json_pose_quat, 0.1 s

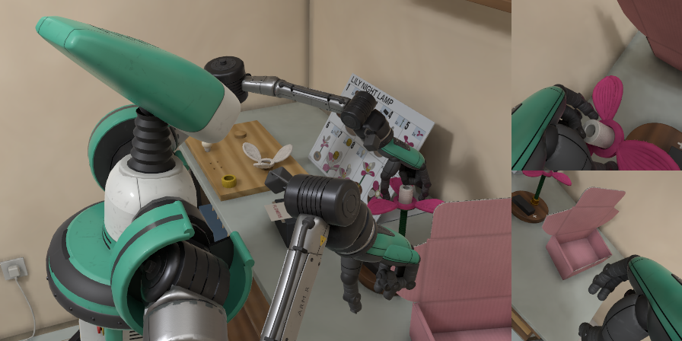R 277 -319 1136, 0 0 -100, 96 30 -1, 37, tips 15 21 124, 24 73 125, 6 73 126, -10 40 66, -21 39 60. L 582 74 1002, 1 0 -100, -92 40 -1, 38, tips 15 -10 124, 15 -83 125, 6 -42 71, -10 -41 63, -22 -40 56. Base. Camera -39 -837 1649, 26 84 -47, 95 -32 -4
{"right": {"position": [0.277, -0.319, 1.136], "rotation": [0.001, -0.593, -0.805, 0.003], "gripper": 0.037, "thumb": [0.015, 0.021, 0.124], "index": [0.024, 0.073, 0.125], "middle": [0.006, 0.073, 0.126], "ring": [-0.010, 0.040, 0.066], "little": [-0.021, 0.039, 0.060]}, "left": {"position": [0.582, 0.074, 1.002], "rotation": [0.003, -0.549, 0.836, -0.005], "gripper": 0.038, "thumb": [0.015, -0.010, 0.124], "index": [0.015, -0.083, 0.125], "middle": [0.006, -0.042, 0.071], "ring": [-0.010, -0.041, 0.063], "little": [-0.022, -0.040, 0.056]}, "base": [0.000, 0.000, 0.000]}

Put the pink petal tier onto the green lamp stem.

{"right": {"position": [0.279, -0.320, 1.135], "thumb": [0.015, 0.020, 0.125], "index": [0.024, 0.072, 0.126]}, "left": {"position": [0.582, 0.072, 1.003], "rotation": [-0.001, -0.549, 0.836, 0.000], "thumb": [0.015, -0.009, 0.124], "index": [0.015, -0.083, 0.126], "middle": [0.006, -0.045, 0.081], "ring": [-0.010, -0.041, 0.064], "little": [-0.022, -0.040, 0.058]}}
